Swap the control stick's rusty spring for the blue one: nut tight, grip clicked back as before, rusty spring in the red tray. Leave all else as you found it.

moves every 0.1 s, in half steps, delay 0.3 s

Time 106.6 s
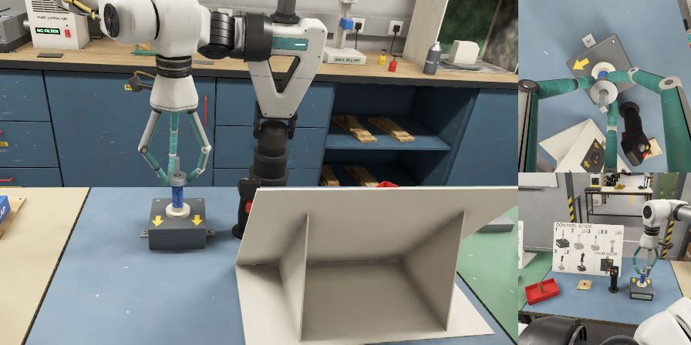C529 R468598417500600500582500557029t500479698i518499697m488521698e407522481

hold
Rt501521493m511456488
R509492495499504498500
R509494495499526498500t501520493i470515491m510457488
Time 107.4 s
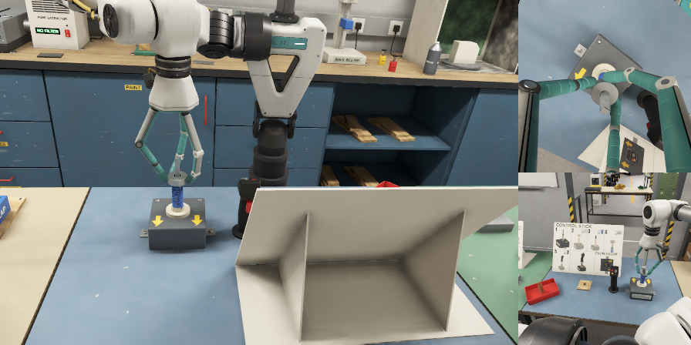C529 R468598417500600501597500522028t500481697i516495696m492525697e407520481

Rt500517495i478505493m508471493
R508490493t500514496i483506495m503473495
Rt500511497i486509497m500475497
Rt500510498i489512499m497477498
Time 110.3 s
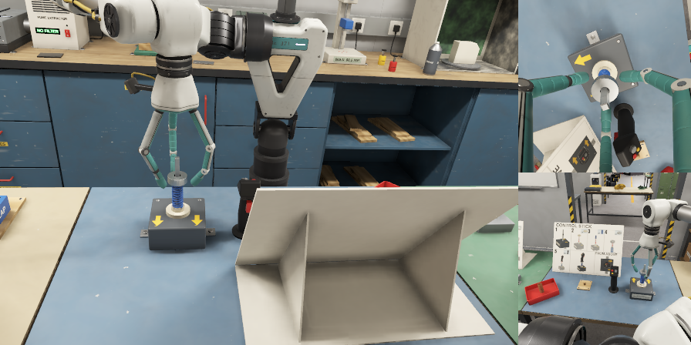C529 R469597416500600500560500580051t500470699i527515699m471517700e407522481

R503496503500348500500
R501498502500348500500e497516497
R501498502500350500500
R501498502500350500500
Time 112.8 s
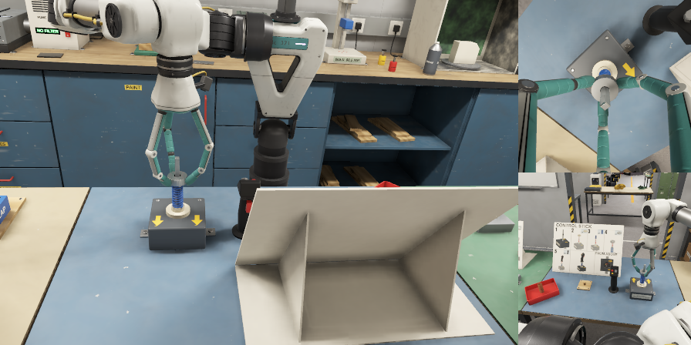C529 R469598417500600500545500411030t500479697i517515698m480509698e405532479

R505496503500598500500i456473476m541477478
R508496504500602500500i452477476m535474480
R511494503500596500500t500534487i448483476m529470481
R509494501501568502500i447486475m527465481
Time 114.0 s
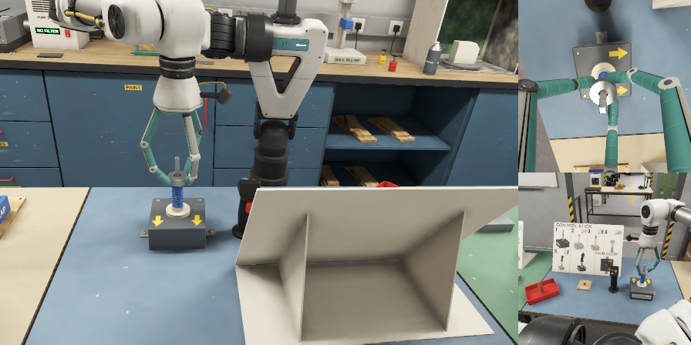C529 R470598416500600500456500410028t500480697i517499697m489521697e406530478

R491494505500570500500t501533487i455511482
R491494505498552501500t501532487
Rt501528489i456515484m515443479
Rt500524491i470496487m507472492
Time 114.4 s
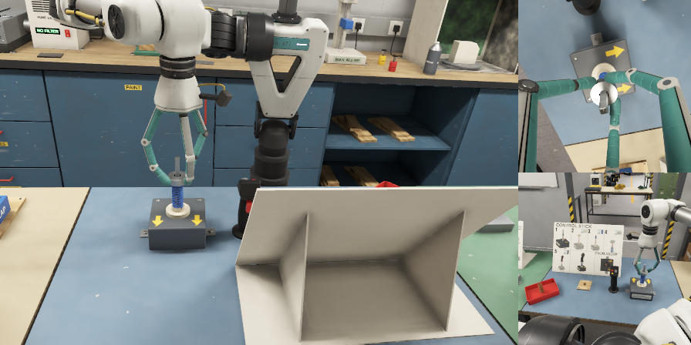C529 R470598416500600500441501419027t500481697i516498697m492523697e406529479

R483494507501504502500t500514495i484505495m490493504
Rt500507498i494510500m482497507
Rt500502500i499515503m477500510
R485496507501506502500t500498501i504518504m472503511
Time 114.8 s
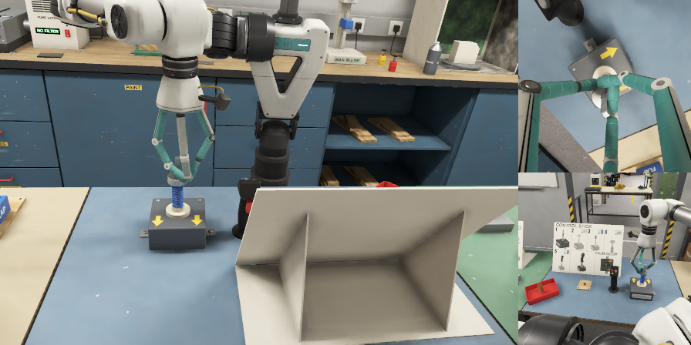C529 R471598416501600500422500438015t500486695i507490692m515504686e406529479

R485498507501526502500t500497501i505519504m470504511
R488502508501550502500t500497501i503516503m471505510
R492506509501566502500t500501500i496504500m477504509
R495506510503570501500t500510497i488489495m488500505
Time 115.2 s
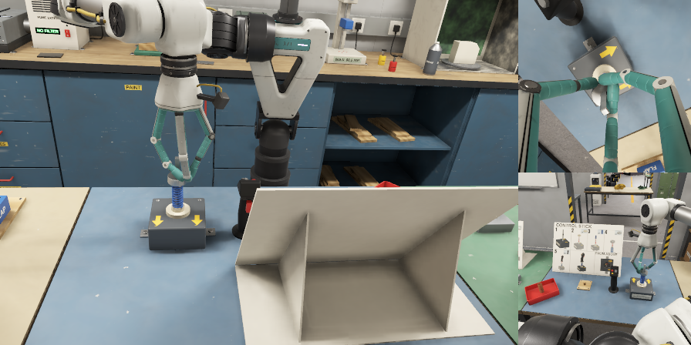C529 R471597416501600500421501439018t500482697i513493695m512505688e406528479

R499508509503552501500t500522493i476479488m502494500
Rt500530488i466476481m511489494
Rt500529489i466479482m511490494
Rt500531489i464479482m511490495
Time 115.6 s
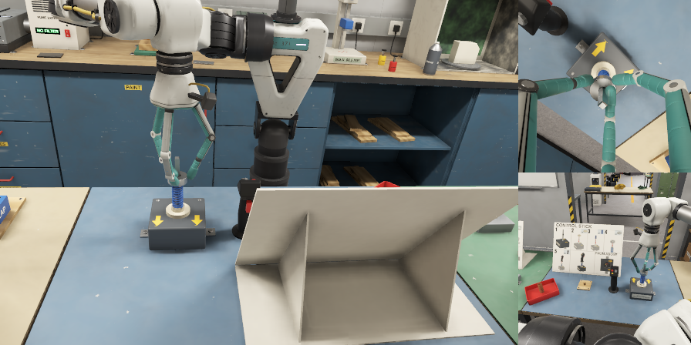C529 R469596416501600499405501468021t500477699i518506698m505506690e405528480

Rt500527491i469491487m503492499
R490500509501508502500t500521495i484508499m494489503
R490502507501542502500t500512498i493513503m484494507
R490502507501584502500t500508499i498516505m480496508e499490504
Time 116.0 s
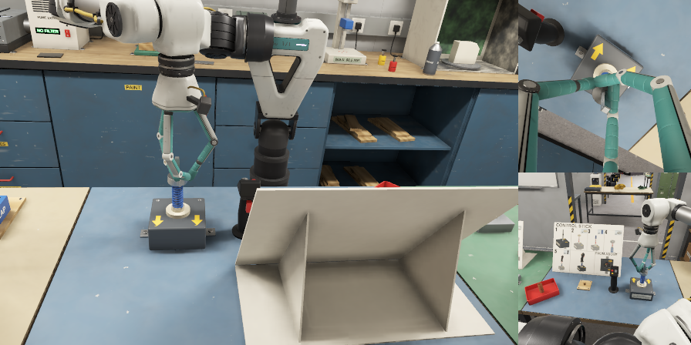C529 R470597416501600500402501479019t500483696i507486690m515505686e406528479

R490504507501614502500t500506499i501518505m477498508
R492504507503626503500t500508499i500518506m478497509
R492508509503622503500t500507500i502519507m479497508
R492510509503614503500t500506500i504520507m479497508
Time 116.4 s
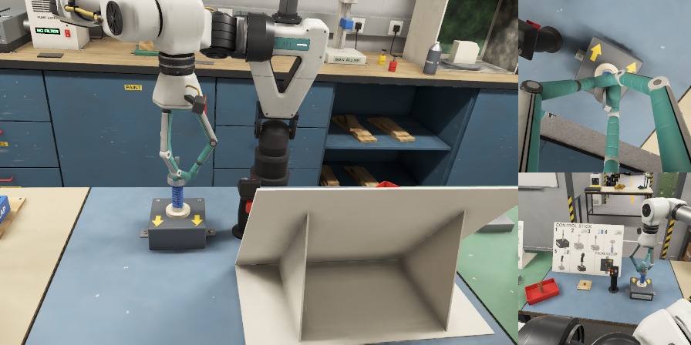C529 R470596416501600500400501499020t500483698i506485691m516506688e406528480

R496510508503608501500t500506499m479498507e501494502
R499512509503604501500t500506498i510513507e503492501
R500512508503602503500t500506498i511513507m479499507
R501512510503596503500
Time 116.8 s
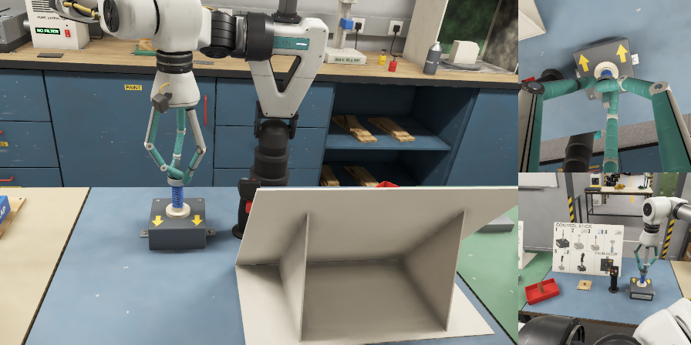C529 R469596416501600499419501558013t500481700i501493692m510508691e406526480

R503512510503570501500m479499508
hold
Rt500505499
Ri512514508
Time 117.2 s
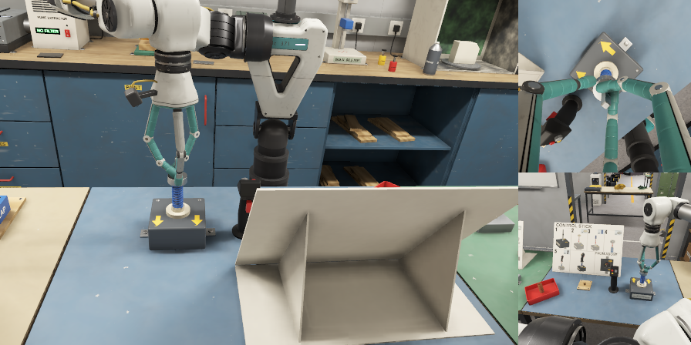C529 R468596416501600499473501596013t500480700i500494692m509508691e406524480

hold
R505512509503508501500m478499508
R505512509503544501500
R505512509503586501500e501494502
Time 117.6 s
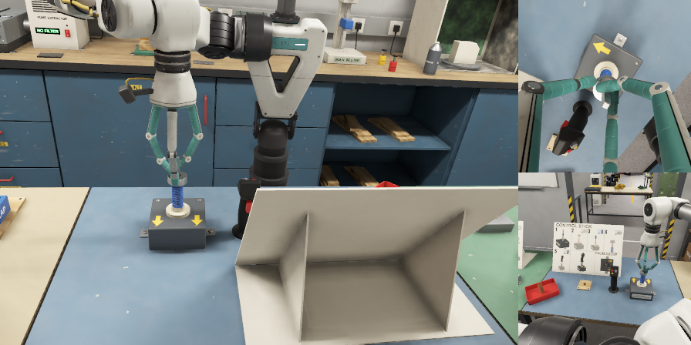C529 R468596416501600499490501599013t500480700i500493692m509508691e406524481

R505512509503616501500
R507512508503628501500
R507512508502632499500i512514507
R506512506502630499500e501496502
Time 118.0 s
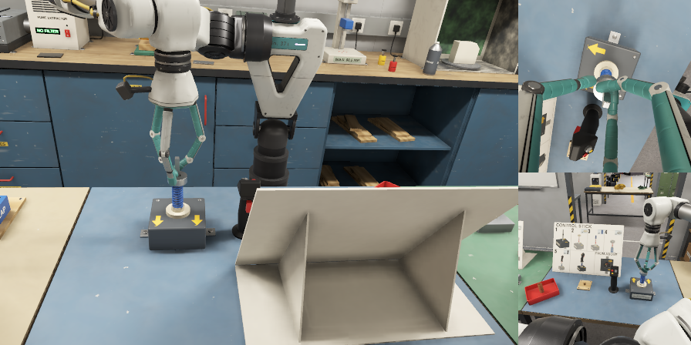C529 R468596416501600499519501598012t500480700i500493692m509508691e406523481

R506512506502622499500e501496502
R508512504502614499500e503492501
R507512502502606499500e503492501
R507512502502604499500
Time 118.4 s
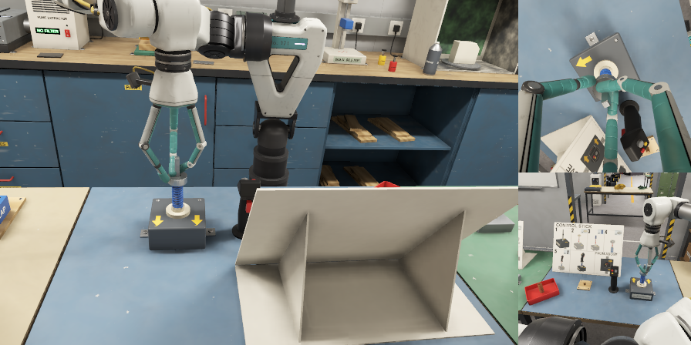C529 R468596416500600499582500557013t500480701i500494692m508508692e407521481

R506512500502602499500
R508512500502598499500
R508512498500570500500
hold
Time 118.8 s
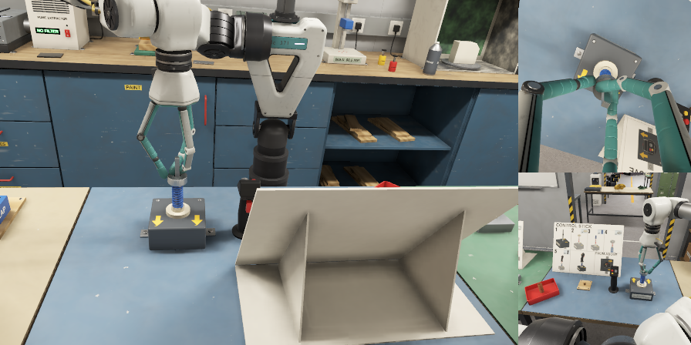C529 R468596417500600499600500506013t500480701i501493692m508508692e408518482

hold
hold
hold
R506512498502528499500i513513507m480501507
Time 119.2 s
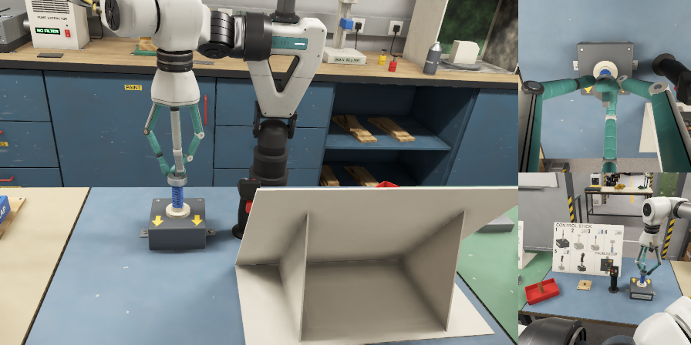C529 R468596417500600499592500462013t500480701i501492692m508507692e408517482

R506512498502542499500t500502499i516515508m477503508
R504512499500500500500t500496499i521518508m472506508
R503514497500432500500t500492499i525520508m468508508e492514500
R501514497500378500500t500493499i524520507m470511507e491520499
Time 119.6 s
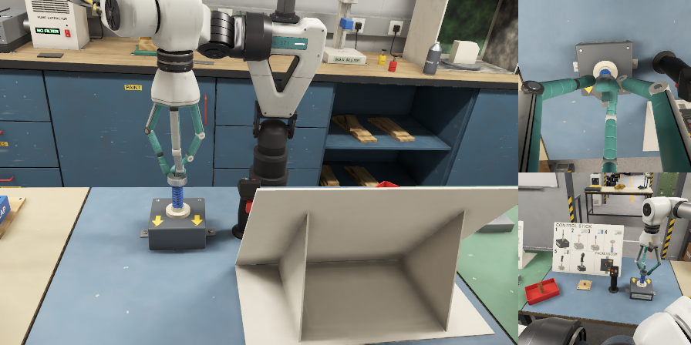C529 R468596417500600500589500455013t500479701i501492692m508507692e408517482

R499516498500356500500i524521507m469510507e489524499
R500518500500348500500i524522507m469509507e491528497
R501518504501346502500i525522506m468509506e492524496
R501520504503346501500i527520506m470510506
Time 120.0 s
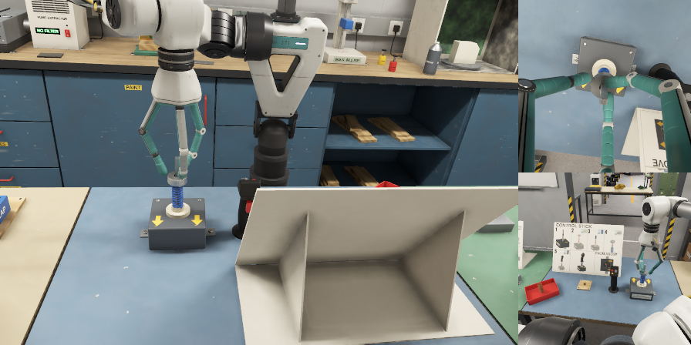C529 R469595416500600499600500491023t500471700i512502694m492510694e408518481

R500518506501348504500t500501500i528519507m500501500
R499518509501348502500i531516508m512497499
R494518508501348502500i532515508m515495498e490522501
R492520507501348502500i534515508e490522501
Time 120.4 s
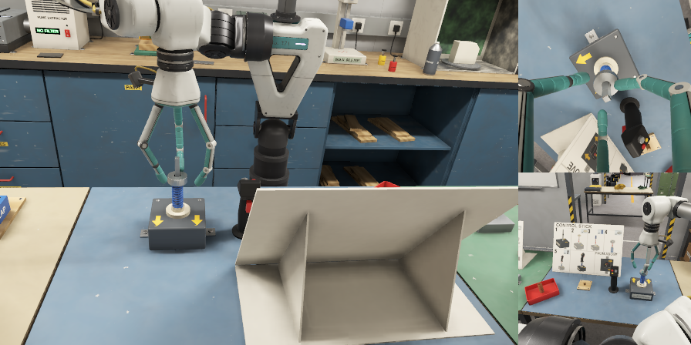C529 R470595416501600500569500572051t500470700i515514694m459519701e408520481

R489520505500346500500i538510508e489520504
R490518503500346500500i526502505e490522501
R499500504497348499500i487488498e496514499
R506494505497348499500i478487497
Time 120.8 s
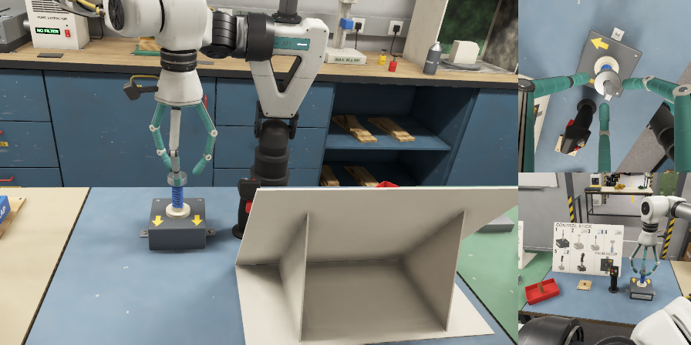C529 R470596416500600501488499599057t500471700i537528702m474515699e407523480

R506496505500348500500i482490497
R505498503500348500500e497516497
R503498501500350500500i497498499
R503498503500350500500
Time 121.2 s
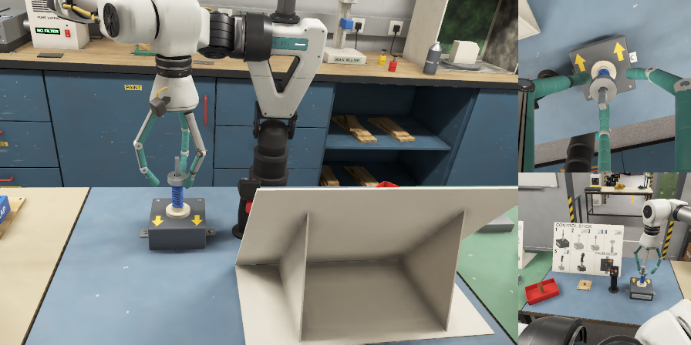C529 R468597417500600500414500551050t500471700i531518701m474515699e406526480

R501498504500350500500e497512499
R501498502500350500500
R501498502500348500500
R503498501500348500500e496514499
